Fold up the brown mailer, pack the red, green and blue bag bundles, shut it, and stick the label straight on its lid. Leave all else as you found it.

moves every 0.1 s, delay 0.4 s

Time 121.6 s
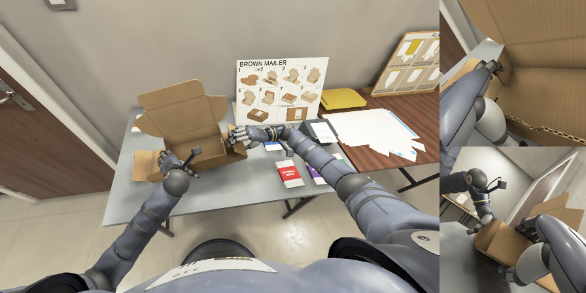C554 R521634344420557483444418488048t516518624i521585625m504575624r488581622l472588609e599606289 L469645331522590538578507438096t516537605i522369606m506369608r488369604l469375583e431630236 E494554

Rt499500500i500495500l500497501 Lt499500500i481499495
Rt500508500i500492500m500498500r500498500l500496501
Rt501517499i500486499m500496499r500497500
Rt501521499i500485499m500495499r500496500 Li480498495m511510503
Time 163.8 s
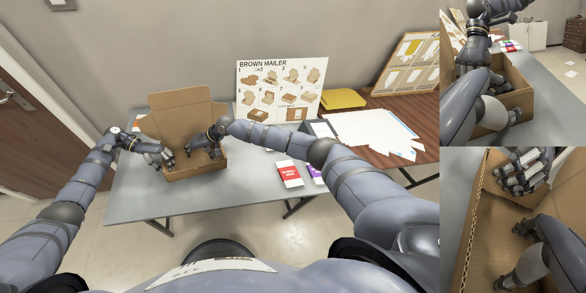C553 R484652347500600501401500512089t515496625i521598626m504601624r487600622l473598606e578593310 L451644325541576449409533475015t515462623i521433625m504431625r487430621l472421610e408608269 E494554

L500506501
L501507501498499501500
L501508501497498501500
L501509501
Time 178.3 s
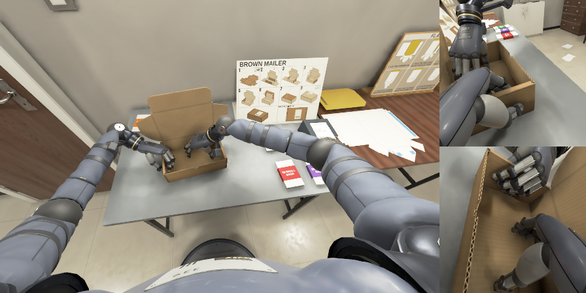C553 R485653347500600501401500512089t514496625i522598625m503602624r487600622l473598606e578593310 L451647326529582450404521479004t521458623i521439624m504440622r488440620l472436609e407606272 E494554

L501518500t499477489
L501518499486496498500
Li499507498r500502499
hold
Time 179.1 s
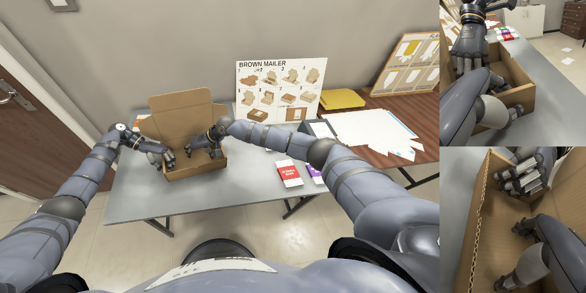C553 R485653347500600502401500512089t513496625i522599625m503602624r487600622l473598606e578593311 L451647327530580448405521478005t520460623i521440624m504439622r488439621l472436609e408606274 E494554

Lt500502499i500497500m500497500r500495500l500497500
Lt499501499i500495500m500495500r500495500l500495500
Lt498508500i500493501m500494501r500494500l500494500
Lt495510500i500495501m500495502
Lt494511501i500497501m500498502
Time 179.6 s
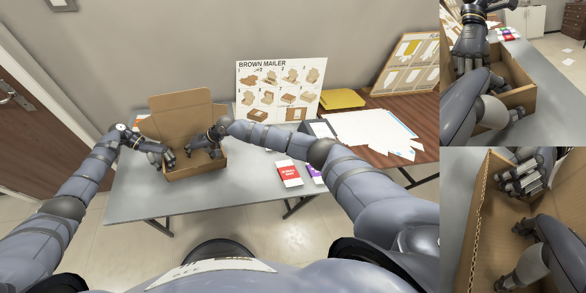C553 R484653347500600502401500512090t514496625i522599625m503602624r487600622l473598606e577593311 L451647327531580448405522477010t521464624i521440624m504438622r488438621l472435609e408606273 E494554

L497518497t496505501i500498501m500499502r500498500
hold
L497515497489498498500
L497508496493497498500t500499500
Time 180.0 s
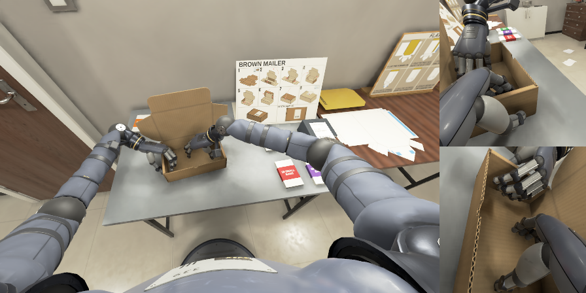C553 R484653347500600501401500512089t514496625i522599625m503602624r487600622l473598606e577593311 L452647327532580449405522476026t518473624i521433625m504432624r488432621l472429609e408607273 E494554

L497501496497497499500
L497495496503497500500
R503505499 L499492497509497503500
R503494499 L501493498512498506500
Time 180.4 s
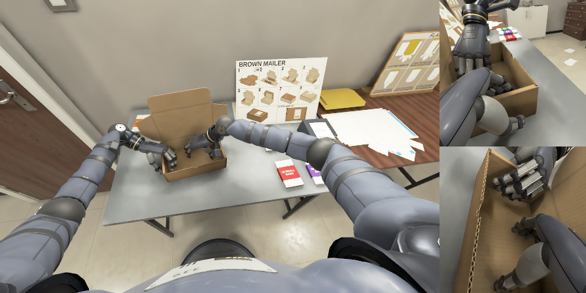C553 R484653347500600501401500512090t514496625i522599625m504602624r487600622l473598606e577593311 L452647327532580450406522475030t515476625i521431625m504431625r488430621l472429609e408607272 E494554

R503479499i499501500m500498501e505486507 L503495498514499508500
R504463498t500499500 L503496498515499509500
R505454495 L503496497516499509500
R506451493 L503497497516499509500
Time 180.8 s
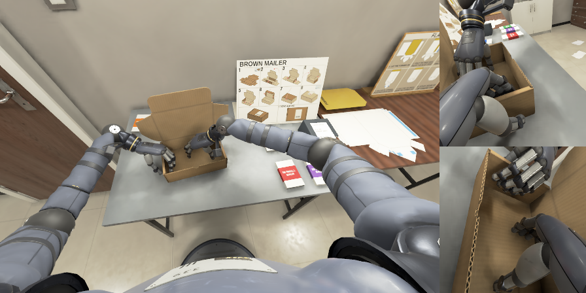C554 R485652346500600501401500511090t515495625i522598625m504601624r487600622l473598606e579593310 L452645325530587460405521475029t515476624i521431625m504431625r488430621l472429609e404608265 E494554

R505462495 L502498498512500507500
R503482498
hold
R499501500 L500501500500500500500
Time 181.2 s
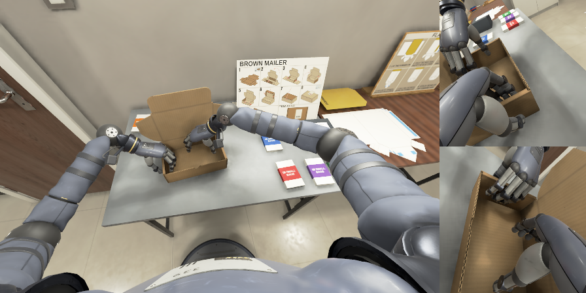C554 R487636344501600500401501512090t515494625i521599625m504599625r487600622l473598606e582586312 L452643324518597481404513477029t515476624i521431625m504431625r488430621l472429609e399608257 E494554

hold
hold
R501482500504509505500t500507500i500492500m500491500r500491500l500492503 Lt500495500i500505500m500505500r500504500l500505500
R502463501508517510500t500511500i500488500m500488500r500488500l500489504 L501501500
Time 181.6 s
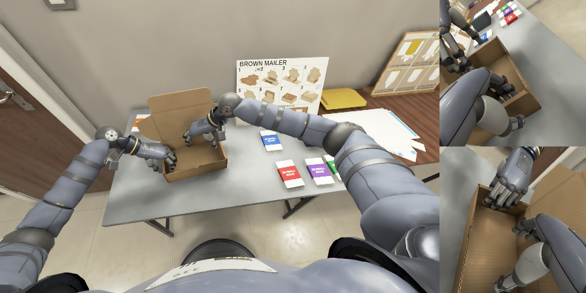C554 R488629343502600500401502512090t515494625i521599625m504599625r487600622l473598606e585582313 L452643324513598488403510478029t515476624i521431625m504431625r488430621l472429609e397607254 E494554

R503454501510521512500i500489499m500488500r500488500l500488503 Lt500495500i500506500m500505500r500504500l500505500
R503455501510521512500t500509499i500489499m500488500r500488500l499490500 Lt500495500i500506500m500505500r500504500l501505500
R503456502510521511500t500509499i500488500m500488500r500488500 Li500506500m500505500r500504500l501505500
R502457504509521511500t500510499i500488500m500488500r500488500 L500500500t500496500i500506500m500505500r500504500l500505500
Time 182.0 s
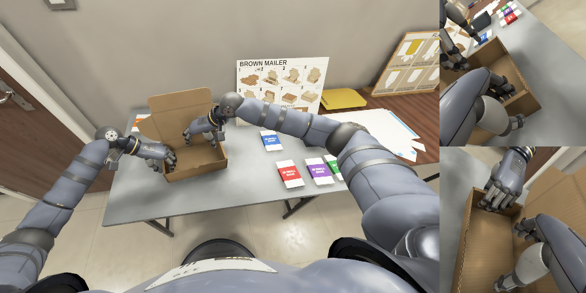C554 R488624343497600504402497520081t515498625i521594626m504594625r487595622l473592608e587582313 L453643324513599488403510478025t515473625i521433626m504433625r488432621l472431609e397608254 E494554

R502457506509521512500t500511500i500495500m500495500r500495500l500500499 Lt500495500i500506500m500505500r500504500l500505500
R502458509510521512500t500504500i500496500m500497500r500496500l500497500 Lt499500500i500506500m500505500r500504500l500505500
R501459513510522512500t500503500m500499500e488502504 Li500504500m500505500r500504500l500505500
R500462518510522512500t500499500i500500501m500499500 Li500501499m500505500r500504500l500505500
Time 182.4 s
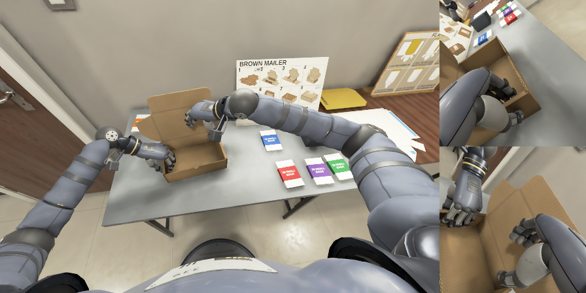C554 R489604345484596521415476546054t515511624i521579625m504579625r487579622l472579610e594581310 L453643324513599489403510478013t516468625i521441626m504440625r488437621l473437609e397608254 E494554

R498465524511522512500t500508500i500497500m500498500 Lt500491498i500506498m500501499r500507500l500507500
R496471529511523512500t500503500i500499500m500499500 Lt502476491i499512495m500504497r500509500
R494477534510522511500t500507499i500495499m500498499 Lt504463483i498519492m501507495
R493483535509520510500t500499500i500501500m500501500e469505506 Lt505461480i498522490m501510495r501505498l501503499
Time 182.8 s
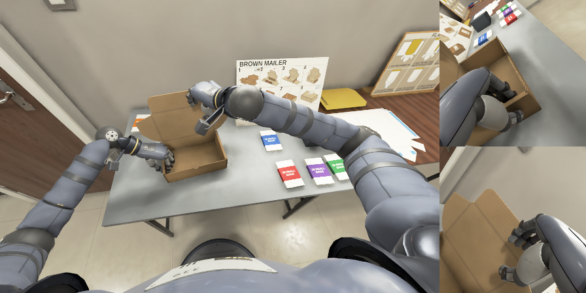C554 R489586350477588541439454565042t515518624i521574625m504574625r487574622l472576609e592583310 L453643324513599489403510478008t515469625i521445626m504446626r488442621l472443609e397608254 E494554

R495491523506512506500m500501500e481502504 Li496522489r501506497
R498498508503505502500e493501501 Li493522489r501506497
Lt503463481r501505498l501502499
Li497523489
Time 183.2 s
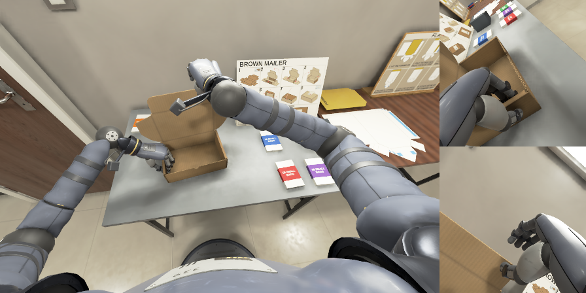C554 R487574364479577560471437572034t515523624i521571625m504572625r487574622l472576609e581585313 L453643324513599489403510478004t517465624i525446626m504447624r487448622l472449610e397608254 E494554

hold
hold
hold
L500499499
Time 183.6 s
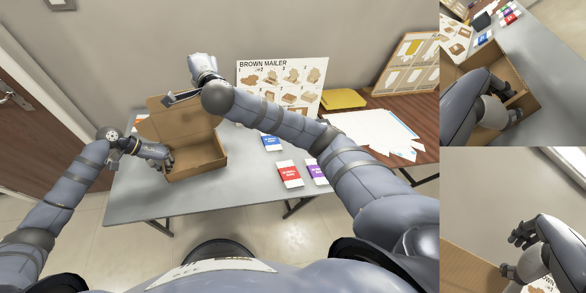C554 R486573368481574564479433571038t515521624i521573625m504573625r487574622l472576609e575586314 L453643324513599488403510478003t517465624i522446626m505447624r488449622l472450609e397608254 E494554

hold
hold
Lt502464481i499524488m500508496r500505498l501500500
hold
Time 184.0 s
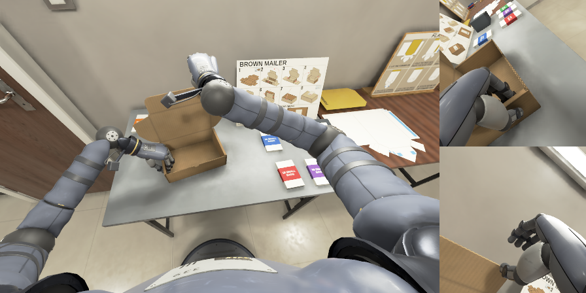C554 R486573368481574564479433571038t515521624i521573625m504573625r487574622l472576609e576586314 L453643324513598488403510478003t517464624i520445626m505447624r488449622l472451609e397608254 E494554

R496505504499497500500
R489515510496492499500
R488527512493491498500
R493535509492495497500
R497538505492499497500e500507497 Lt501464481r501506497
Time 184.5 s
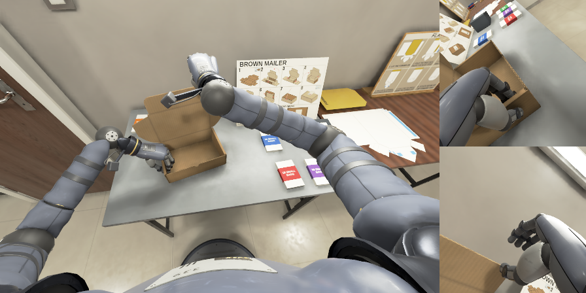C554 R486573368481574564479433571038t515521624i521573625m504573625r487574622l472576609e576586314 L453643324513598488403510478003t517464624i521445626m505447624r487450621l473451609e397608254 E494554

R498535503492500497500
R498529503494500498500
R498521504
R499512503503500501500
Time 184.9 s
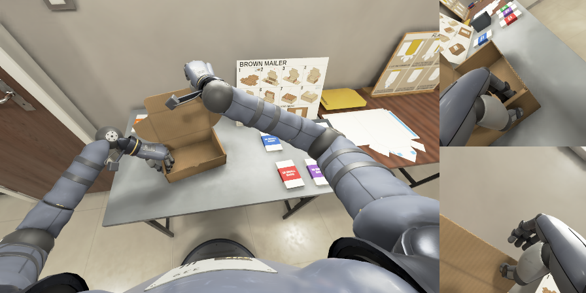C554 R482583371478580556470440574038t515521624i521573625m504573625r487574622l472576609e576587313 L453643324513598488403510478003t517464624i521445626m504447624r487450622l473451609e397608254 E494554

R501504500511500504500
R502500496517500507500
R502499495519500508500
R502500496520500508500i500499500e508522481
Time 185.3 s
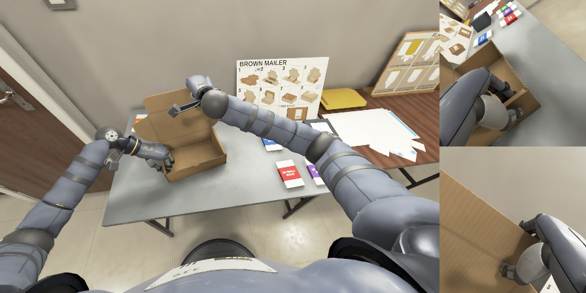C554 R481596373480585549468447579038t515521624i521573625m504573625r487574622l472576609e575590311 L453643324513598488403510478003t517464624i521445626m504447624r487450621l473451609e397608254 E494554

R502500496522500509500e506523480 Lt500464482m500507497r502506497
R503501495524500510500i500499500r500498500l500498500e504525477
R504503493526500510500t500508499i500497500m500499500r500495500l500495500e501527475
R504504493528500510500t500511499i500495500e497523477
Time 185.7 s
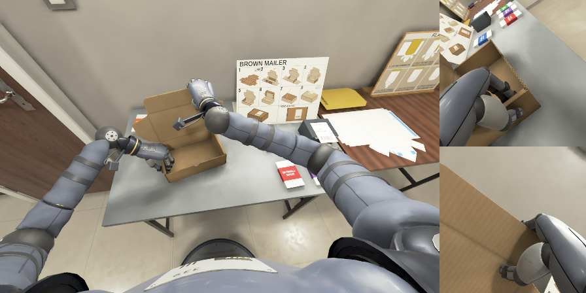C554 R482596373474571565473430566040t515519624i521574625m504574625r487574622l472576609e578598306 L453643324513598488403510478003t517464624i521445626m504447624r487450621l473451609e397608254 E494554

R503506493529500511500t500513499m500498500e494516484
R502508492525500510500t500512498i500493499
R502510492517500507500t500511498
R503512492509500503500t501511498i500492499m500497500r500498500
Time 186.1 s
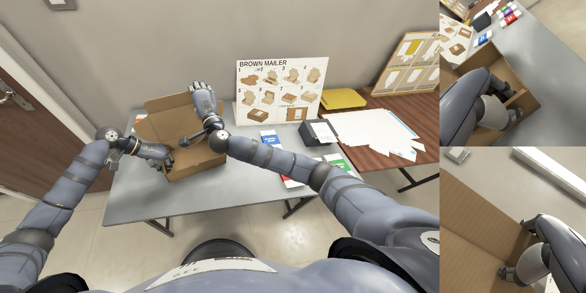C554 R482594371466543584484410540044t516516625i521576625m504573625r487572622l472574609e580607298 L453643324513598489403510478003t517464624i521445626m504447625r488450621l473451609e397608254 E494554

R503514492504500501500t500504500i500494500m500498500
R504514494t499490502i500501501m500502501r500506500l501504500
R505511498l501505500 Lt499464482i498525488
R507506495m500503500l501505499
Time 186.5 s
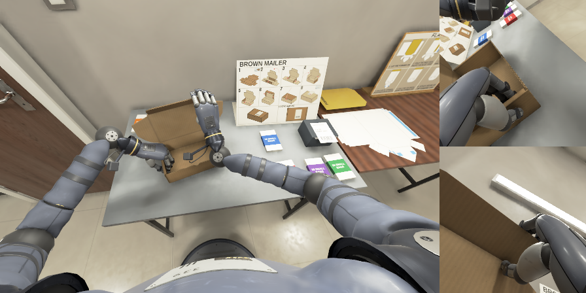C554 R484595368463509592497400508031t515527623i521573625m504572625r487569622l472571609e578612293 L453643324513598488403510478003t517464624i521445626m504447625r488450621l473451609e397608254 E494554

R510499487
R510499483 L500500500
R509504486i499497500l500499500
R505502494
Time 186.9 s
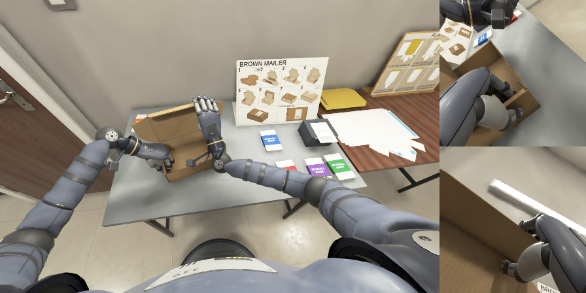C554 R485599365462505592498400505035t515524624i521575626m504572626r487572622l472576609e579613291 L453643324513598489403510478003t516464624i521445626m504447625r488450621l473451609e397608254 E494554

R500491503i500496499
R500482505i500496499
R504480498
R510483487l500499500
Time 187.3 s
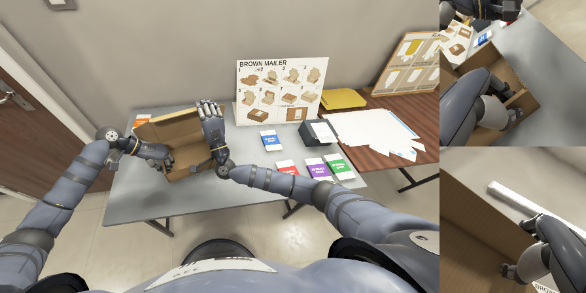C554 R489600359463506593498400505039t514520625i521576626m504573625r487574622l473578609e583614288 L453643324513599489403510478003t516464624i520445626m504447625r488450621l473451609e397608254 E494554

R514486478
R513490480
R507496490 Lt498464482
R501499498i500501500
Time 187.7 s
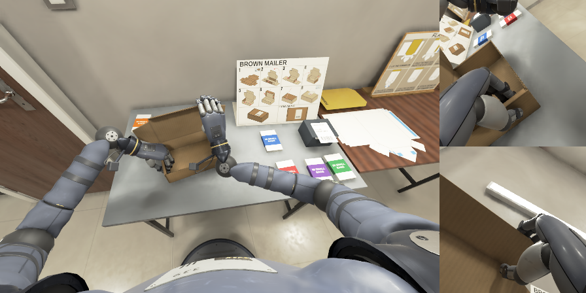C554 R489594359463506593498400505038t514520625i521572625m504573625r487574622l473577609e585614288 L453643324513598488403510478003t516464624i520445626m504447625r488450621l473451609e397608254 E494554

hold
hold
R504500500500502500500 L502499503500502500500
R508500500500504500500 L503499507500504500500
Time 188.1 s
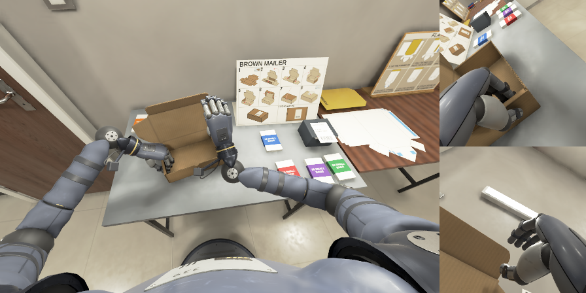C554 R494590352463505593498400505038t514520625i521572625m504573625r487574622l472576609e590614285 L453643324513599489403510478003t516464624i520445626m504447625r488450621l473451609e397608254 E494554

R510500500500505500500 L504500511500505500500
R510500500500505500500 L505500512501506500500
R508500500500504500500e502500499 L504500511500506500500
R506500500500504500500e501500500 L503500509500505500500
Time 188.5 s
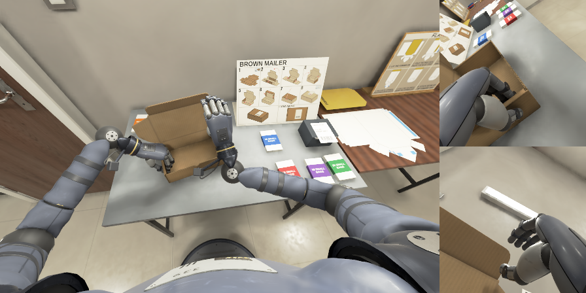C554 R494590352464505593498400505038t514520625i521573625m504573625r487574622l472576609e590614284 L453643324513598488403510479003t516465624i520445626m504447625r488450621l473451609e398608255 E494554

R504500500 L502499505
hold
hold
L500500500
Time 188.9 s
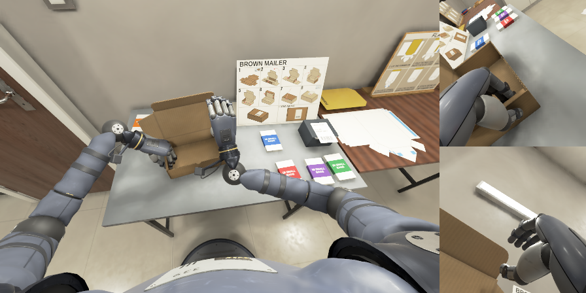C554 R498590352470506595498400505038t514520625i521573625m504573625r487574622l472576609e591614283 L455643329512598487401510487003t516464624i520445626m504447625r488450621l473451609e401607261 E494554

R501500499t501496500i500505500m500504500r500504500l500504500 Lt498473488i499519491m501505498r501505497
R509501495497502497500t501488500i500513500m500513500r500512500l500513500 Lt499490497i500507498m500502499r500502499
R519503491494504493500t500480499i500521500m500519500r500520500l500516499 Lt500501500i499499500m500499500r500499500l500499500
R523508491490506489500t500479500i500520500m500521500r500519500l500516497 Lt499501500i497497500m500498500r500498500l499498500
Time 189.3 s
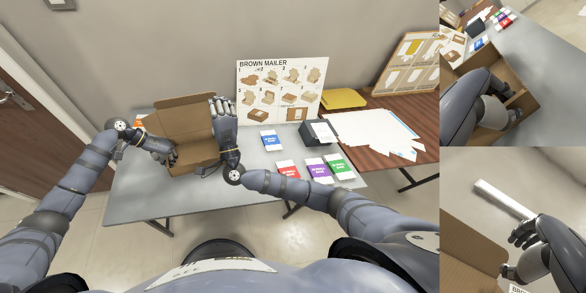C554 R500590352472506596498400505038t514520625i521573625m504573625r487574622l472576609e592614283 L455643330512598487401510489003t516464624i520445626m504447625r488450621l473451609e402607263 E494554

R523512494487508485500i500513500r500513500 L500497500t499502500i499496500m500496500r500497500l500496500
R522515498484508483500l500505498e518493493 L500486500t499503500i499496500m500496500r500496500l500495500
R521516500483507482500l500503499e517490498 L499474500t499510499i500487499m500487500r500488500l500483501
R521516499483506482500e516488501 L499470501498496501500t500517499i500484499m500480500r500478500l499477501
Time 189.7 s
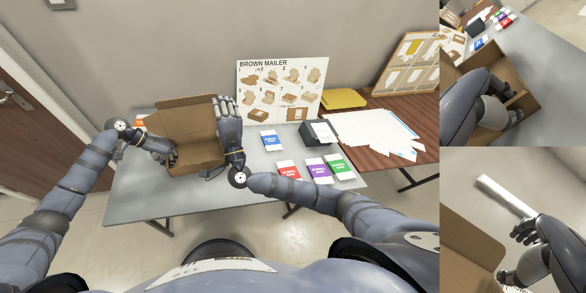C554 R505591350476513596492401511069t515505625i521589625m504588625r487590622l472590608e596614280 L455643330512598487401510489006t516467625i521445627m504446625r488449622l473450609e402607263 E494554

R522517498482504482500e516486503 L500473501495491503500t500522499i501478499m500478500r500476500l499473501
R522517499481502482500e517483506 L499482503491481507500t500525500i501474500m500478501r500474501l498476499
R522517499481501482500e517480508 L497491504488472510500t500521501i500476500m500476501r500476500l499478496
R523517498480499483500 L497495505488468509500t500514500m500482500r500482500l501485496
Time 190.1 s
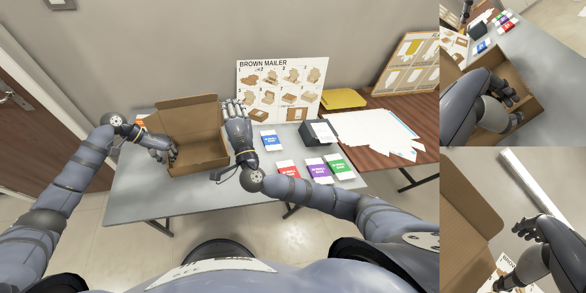C554 R515599349493539592471411535089t515495625i521598625m504599625r487598622l472598606e604611277 L455636330512598487401510489022t515473624i520436626m504437625r488440622l473438609e401605264 E494554

R523517497480497483500 L497495505489466508500m500490499r500490499l501491496
R523516496479496484500 L496495504491465507500i500498500
R523516495479494485500 L496494504494464506500l500498499
R524517494479492487500 L496494503496464504500r500499500
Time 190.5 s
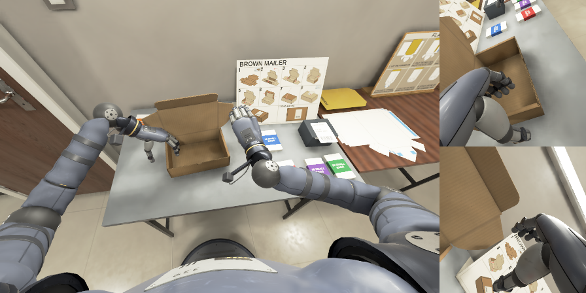C554 R525607348509562578451434557089t515495625i521598625m504599625r487598622l472598606e611604279 L454629331507597476409496458080t515502625i521405626m504407626r488408622l471407608e399603265 E494554

R525517493479491488500 L495494502497464503500
R526516492479489489500 L495494502499464501500
R526516491478488491500 L495494502500463500500
R526516489479486493500 L495494502502463498500
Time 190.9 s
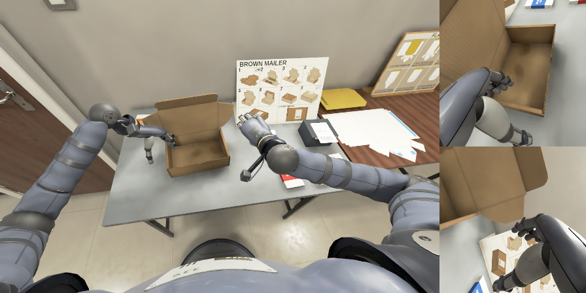C554 R535615345521578558434467568089t515495625i521598625m504599625r487598622l472598606e619593282 L453627333512595470442482420088t515505624i521401626m504402625r488402622l472404606e397602263 E494554

R526516488479485494500 L495493502504464497500
R527516487480484496500 L494493502506465496500
R527515487481482498500 L494493502507465494500
R528515486482481500500 L494492501508465493500
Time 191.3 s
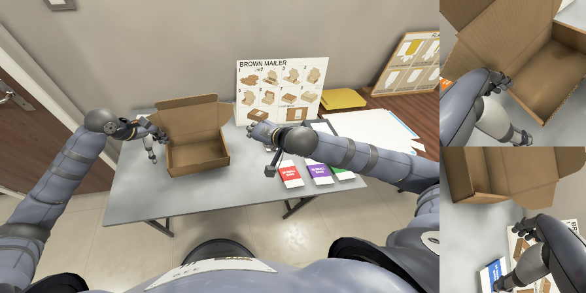C554 R546622341526589536421498561089t515495625i521598625m504599625r487598622l472598606e627580281 L451624334525594479491481402088t515505624i521401626m504402625r488401622l472403606e395604258 E494554

R528515485483480502500 L494491502509466492500
R529515485485479505500 L493491503511467490500
R528516486488479507500 L492491503513467489500
R527516486490479509500 L491489504514468488500
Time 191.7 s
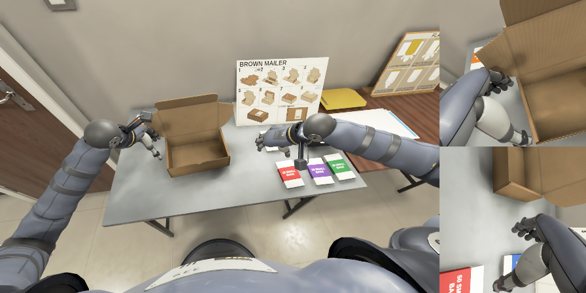C554 R558629335525595517409517537089t515495625i521598625m504599625r487598622l472598606e633571276 L448621336537593504541488409088t515505624i521401626m504402625r488401622l472403606e398609253 E494554

R526517487493479510500 L491487505515470486500
R522520491496482511500 L491487507516471485500
R517522494498486509500 L490486508517472485500e530516493
R510515496499492505500 L488484509518473484500e530514496
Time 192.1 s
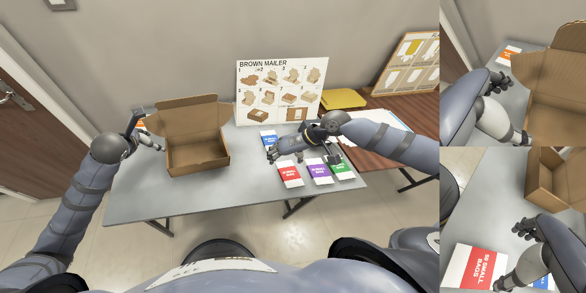C554 R570636329515599504401515505089t515495625i521598625m504599625r487598622l472598606e637567272 L445616338540583539578492437088t515505624i521401626m504402625r488401622l472403606e406617247 E494554

R503505498500497502500 L487484509518475484500e530512499
L492489506512484490500e520507500
L497496502e508502501
Le502500500
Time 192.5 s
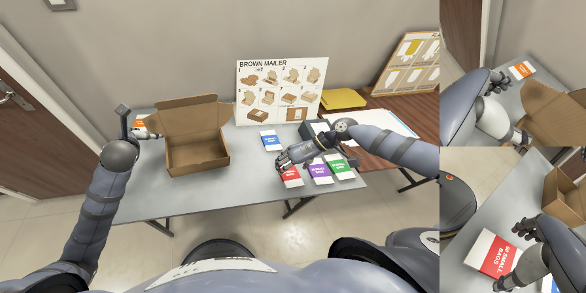C554 R578644325500600500402500481089t515495625i521598625m504599625r487598622l472598606e637568269 L441610343532561572595484471088t515505624i521401626m504402625r488401622l472403606e418624243 E494554

hold
R500502500
R500509499
R500516499
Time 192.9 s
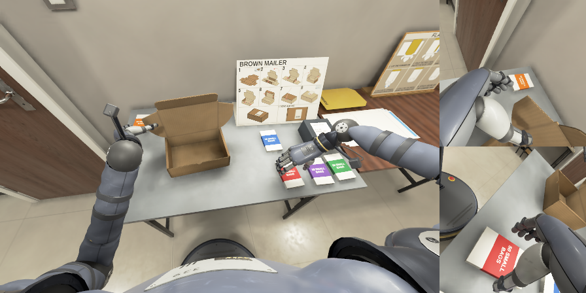C554 R578644325500600500402500480089t515495625i521598625m504599625r487598622l472598606e637569269 L437605345523547585596476487088t515505624i521401626m504402625r488401622l472403606e426627243 E494554

R500519499
R500516500
R500510500
hold
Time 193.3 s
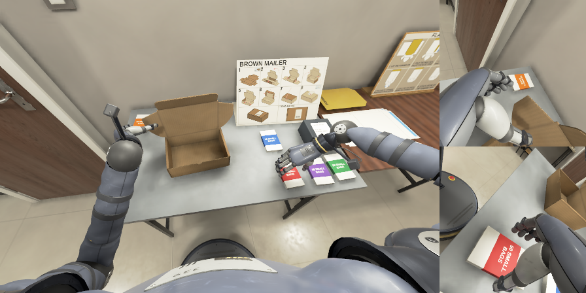C554 R578647325500600500402500480089t515495625i521598625m504599625r487598622l472598606e637569270 L438605345524547585596476487088t515505624i521401626m504402625r488401622l472403606e427628243 E494554

hold
hold
hold
hold
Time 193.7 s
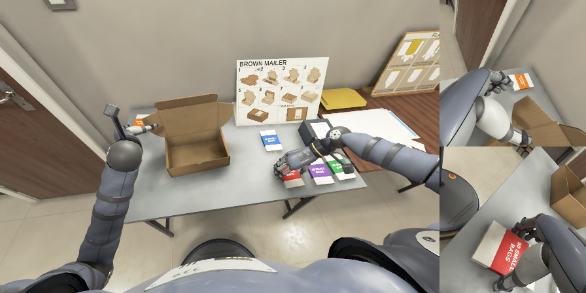C554 R578653325500600500402500480089t515495625i521598625m504599625r487598622l472598606e635572270 L438605345524547585596476487088t515505624i521401626m504402625r488401622l472403606e427628243 E494554

R500499500
hold
R500499500
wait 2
Rt500503500i500496500m500496500r500497500l500496502
Rt500504500i500495500m500495500r500496500
Ri500495500m500495500l500496502
Rt500503500i500495500m500495500r500496500l500496502
Rt500503500i500495500m500495500r500496500l500496502
Rt500503500i500495500m500495500r500496500l500495501
